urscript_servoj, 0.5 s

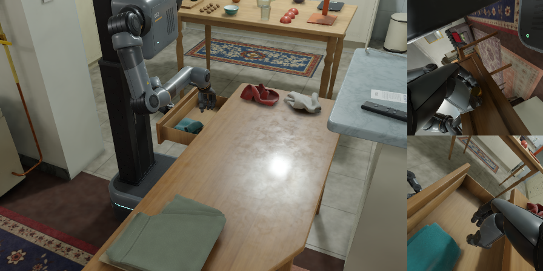R joints 19 22 -80 110 23 -64 -1, 258 104 689, -2 -18 -98, 5 98 -18, 30, tips 17 23 124, 26 70 125, 6 70 125, -15 70 121. L joints -61 17 -30 80 -29 57 -80, 86 108 633, 96 -5 -29, 5 100 -1, 14, tips 16 -29 123, 25 -64 125, 6 -55 125, -13 -53 121. Torso joints 639. Base. Camera 884 -1415 1657, -32 76 -57, 93 38 -1
servoj([0.3324, 0.3829, -1.3945, 1.9258, 0.3948, -1.1202, -0.0180]) # right
rq_move(175) # right
set_thumb([0.017, 0.023, 0.124]) # right
set_index([0.026, 0.070, 0.125]) # right
set_middle([0.006, 0.070, 0.125]) # right
set_ring([-0.015, 0.070, 0.121]) # right
servoj([-1.0686, 0.2899, -0.5284, 1.3916, -0.4982, 0.9924, -1.3923]) # left
rq_move(219) # left
set_thumb([0.016, -0.029, 0.123]) # left
set_index([0.025, -0.064, 0.125]) # left
set_middle([0.006, -0.055, 0.125]) # left
set_ring([-0.013, -0.053, 0.121]) # left
set_torso([0.639])
set_base([0.000, 0.000, 0.0000])

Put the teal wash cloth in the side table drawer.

servoj([0.3264, 0.3985, -1.3920, 1.9385, 0.3947, -1.1084, -0.0228]) # right
set_index([0.026, 0.071, 0.125]) # right
set_middle([0.006, 0.071, 0.125]) # right
set_ring([-0.015, 0.071, 0.121]) # right
servoj([-1.0785, 0.2870, -0.5307, 1.3834, -0.4978, 0.9997, -1.4022]) # left
rq_move(255) # left
set_thumb([0.022, -0.061, 0.109]) # left
set_index([0.023, -0.043, 0.117]) # left
set_middle([0.006, -0.045, 0.120]) # left
set_ring([-0.014, -0.054, 0.121]) # left
set_base([0.000, 0.000, -0.0001])
